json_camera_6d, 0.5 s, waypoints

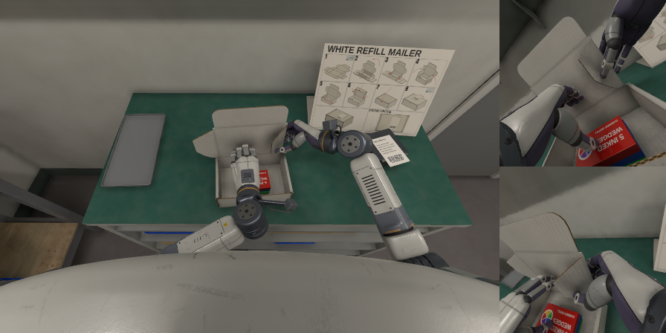R 83 -72 671, -80 40 45, -15 -86 50, 28, tips 13 23 124, 21 66 125, 4 65 125, -13 65 122, -27 68 109. L 1 -1 688, -5 -10 99, 8 99 10, 86, tips 15 3 124, 21 -98 125, 4 -98 125, -12 -97 122, -28 -98 105. Base. Head 0 60. Camera 1485, 0 -50 -86
{"right": {"position": [0.083, -0.072, 0.671], "rotation": [-0.579, -0.333, -0.744, -0.146, -0.856, 0.496], "gripper": 0.028, "thumb": [0.013, 0.023, 0.124], "index": [0.021, 0.066, 0.125], "middle": [0.004, 0.065, 0.125], "ring": [-0.013, 0.065, 0.122], "little": [-0.027, 0.068, 0.109]}, "left": {"position": [0.001, -0.001, 0.688], "rotation": [0.996, -0.085, 0.040, 0.080, 0.991, 0.104], "gripper": 0.086, "thumb": [0.015, 0.003, 0.124], "index": [0.021, -0.098, 0.125], "middle": [0.004, -0.098, 0.125], "ring": [-0.012, -0.097, 0.122], "little": [-0.028, -0.098, 0.105]}, "base": [0.000, 0.000, 0.000], "head": [0.001, 1.046]}

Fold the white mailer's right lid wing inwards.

{"right": {"position": [0.079, -0.076, 0.674], "rotation": [-0.568, -0.338, -0.750, -0.146, -0.856, 0.496], "gripper": 0.020, "thumb": [0.015, 0.022, 0.124], "index": [0.021, 0.056, 0.125], "middle": [0.004, 0.056, 0.125], "ring": [-0.012, 0.053, 0.122], "little": [-0.027, 0.058, 0.109]}, "left": {"position": [0.000, 0.004, 0.695], "rotation": [0.996, -0.084, 0.044, 0.079, 0.991, 0.106], "gripper": 0.096, "thumb": [0.020, 0.016, 0.121], "index": [0.021, -0.097, 0.126], "middle": [0.004, -0.097, 0.125], "ring": [-0.012, -0.098, 0.122], "little": [-0.028, -0.098, 0.105]}, "base": [0.000, 0.000, 0.000], "head": [0.001, 1.046]}
